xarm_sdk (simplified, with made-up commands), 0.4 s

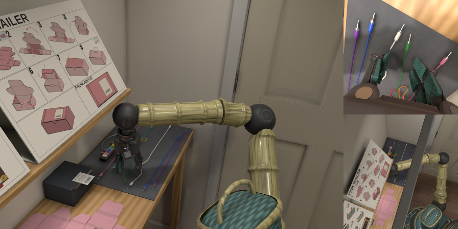R 611 -106 34, 7 -10 -99, 81 58 0, 54. Base. Camera -118 454 763, 60 -64 -48, -70 -71 6
arm.set_servo_cartesian([611.0, -105.6, 34.2, 180.0, 6.7, 125.5])
arm.set_gripper_position(410)
base.move(0.0, 0.0, 0.0)

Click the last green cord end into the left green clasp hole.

arm.set_servo_cartesian([609.1, -97.4, 33.0, 180.0, 6.7, 128.0])
arm.set_gripper_position(106)
base.move(0.1, 0.0, 0.0)
